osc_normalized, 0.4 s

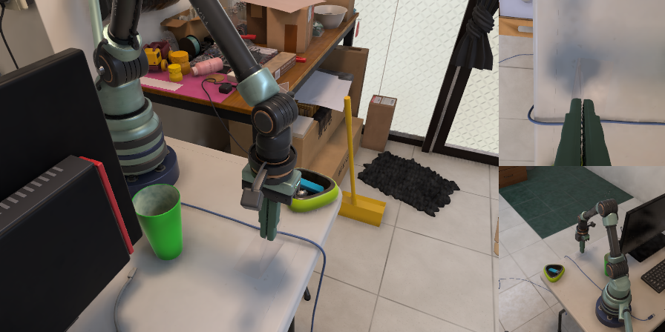R 199 -332 76, -2 4 -100, -70 71 5, 2. Camera 54 -721 541, 23 76 -61, 95 -31 -4

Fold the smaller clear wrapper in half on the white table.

[-0.125, 0.127, -0.124, -0.073, -0.040, -0.002, 0.89]
